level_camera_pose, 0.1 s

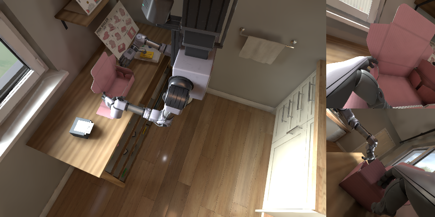R -317 1193 1014, -48 80 -35, -30 -52 -80, 46, tips 15 16 125, 23 77 126, 5 78 125, -14 78 122, -35 78 109. L -383 1225 762, 21 55 81, 97 -3 -24, 96, tips 17 31 111, 28 -126 110, 5 -125 112, -17 -120 113, -42 -114 94. Base. Camera 1286, -2 88 47, 100 2 0
R421798504452580465470448420046t500500500i500500500m500500500r500500500l500500500 L404806440521555581597497476096t500500500i500500500m500500500r500500500l500500500 B500500500

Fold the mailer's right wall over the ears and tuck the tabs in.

R420800500455584469470453417047i500502500 L406809440524555580597492476096t498497502i499503502m500501501r500500501l499500500
